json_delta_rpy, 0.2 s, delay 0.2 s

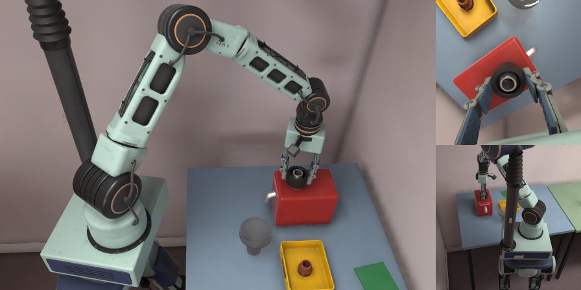R 442 295 180, 0 1 -100, -100 10 0, 58. Base. Camera 358 -506 1049, -13 70 -70, 98 18 0

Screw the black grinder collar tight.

{"arm": {"rotation": {"roll": -0.1, "pitch": 0.0, "yaw": -6.9}, "grip": 0.35}}
